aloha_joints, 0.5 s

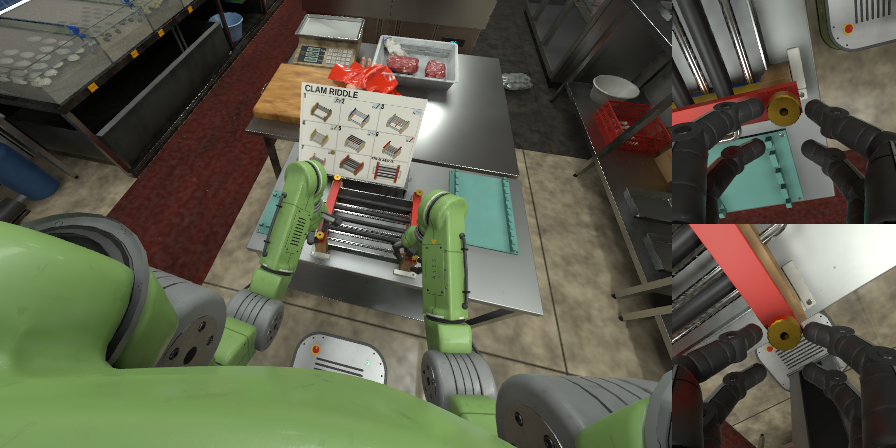R joints -11 -32 68 76 121 146 -106, 411 -135 123, 0 0 -100, -52 -85 0, 30, tips 18 -24 147, 18 23 147, -18 23 147, -18 -23 147. L joints -6 -24 59 79 117 152 108, 432 161 123, 0 0 -100, -97 26 0, 30, tips 18 23 147, 18 -23 147, -18 -23 147, -18 23 147. Torso joints 774. Base. Head 13 60. Camera 97 15 796, 49 11 -87, 23 -97 0
[-0.103, -0.418, 1.035, 1.382, 2.042, 2.647, 1.881, 0.24, 0.018, 0.023, 0.147, 0.018, -0.023, 0.147, -0.018, -0.023, 0.147, -0.018, 0.023, 0.147, -0.191, -0.557, 1.187, 1.324, 2.108, 2.557, -1.858, 0.24, 0.018, -0.024, 0.147, 0.018, 0.023, 0.147, -0.018, 0.023, 0.147, -0.018, -0.023, 0.147, 0.774, 0.000, 0.000, 0.000, 0.228, 1.045]

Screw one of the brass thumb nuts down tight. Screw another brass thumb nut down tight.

[-0.107, -0.437, 1.011, 1.432, 2.021, 2.669, 2.399, 0.24, 0.018, 0.023, 0.147, 0.018, -0.024, 0.147, -0.018, -0.022, 0.147, -0.018, 0.023, 0.147, -0.165, -0.593, 1.215, 1.316, 2.136, 2.521, -2.387, 0.24, 0.018, -0.024, 0.147, 0.018, 0.023, 0.147, -0.018, 0.023, 0.147, -0.018, -0.023, 0.147, 0.775, 0.000, 0.000, 0.000, 0.226, 1.042]
